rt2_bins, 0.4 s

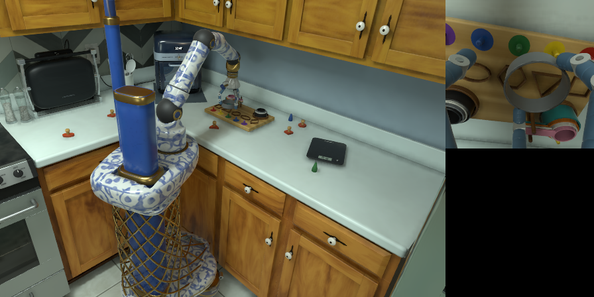R 559 -88 106, -1 -1 -100, 67 75 -1, 97, tips 0 -62 147, 46 28 147, -47 26 147. Base. Camera -1049 -700 795, 81 32 -50, 40 -92 4

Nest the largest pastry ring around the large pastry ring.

0 152 56 132 128 128 128 108 128 128 128 128 128 128 128 128 128 128 128 128
